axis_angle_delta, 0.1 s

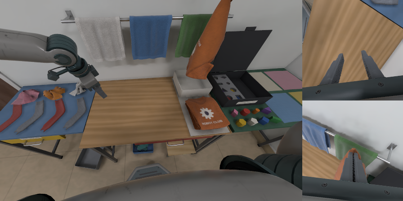R 683 -451 617, 73 24 -64, 31 -95 0, 2. L 547 182 272, 23 -6 -97, 85 50 17, 51. Base. Camera 130 -14 686, 60 -10 -79, -17 -99 0

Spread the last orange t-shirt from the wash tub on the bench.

right position: -0.1 0.6 3.4; rotation: 0.38 -0.91 0.17 2.9; gripper: 0.0
left position: 0.0 0.0 0.0
base: 0.0 0.0 0.0
